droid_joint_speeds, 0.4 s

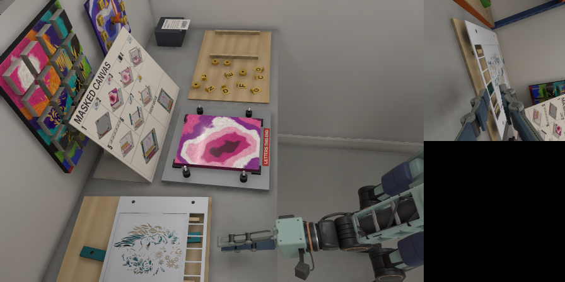R joints -51 66 -19 108 36 -59 -80, 648 264 64, 96 8 -26, 26 1 97, 22. Torso joints 425. Base. Camera 612 524 799, 12 -61 -78, -99 -11 -6

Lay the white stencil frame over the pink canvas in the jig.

[0.01, 0.03, 0.00, -0.05, 0.00, 0.01, 0.00, 0.84, 0.000, 0.000, 0.000, 0.000]
